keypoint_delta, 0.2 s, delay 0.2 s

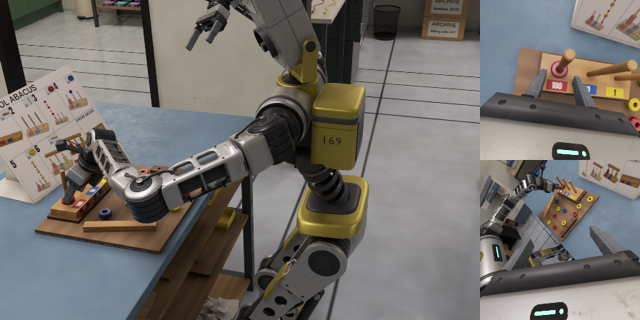R -141 528 1721, -43 58 -69, -59 40 70, 110. L -473 808 1313, -52 83 20, 36 0 93, 51. Base. Camera 885, -1 48 88, 100 3 0

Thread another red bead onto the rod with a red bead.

R500500500 L593501502507501504502501507 B500500500
